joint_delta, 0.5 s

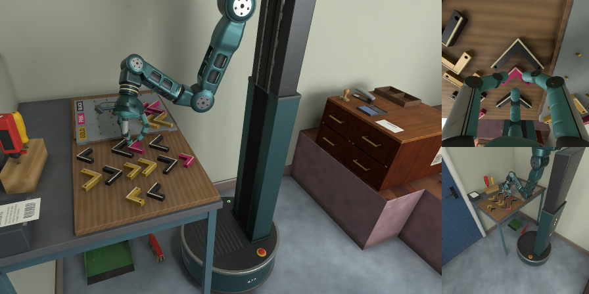R joints 6 13 114 38 -104 131, 456 28 930, 1 1 -100, -49 -87 -2, 30, tips 0 -23 153, 20 12 152, -20 12 153. Torso joints 720. Base. Camera 559 945 1487, -37 -75 -55, -91 40 6

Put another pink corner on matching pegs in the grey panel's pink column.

R563463510594546458501t500500500i500500500m500500500 B500500500
